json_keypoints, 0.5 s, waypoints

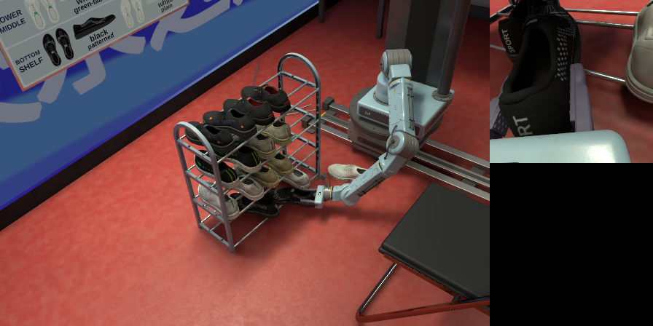R 590 -109 96, 42 -90 -8, -90 -43 6, 53. Base. Camera 1738 741 1593, -51 -54 -67, -66 75 -10
{"arm": {"points": [539.1, -1.1, 105.8, 622.9, -93.7, 94.0, 557.1, -125.1, 98.6]}, "base": [0.0, 0.0, 0.000]}

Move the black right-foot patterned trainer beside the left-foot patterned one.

{"arm": {"points": [661.9, -31.5, 106.9, 748.4, -119.9, 94.3, 691.9, -151.9, 98.2]}}
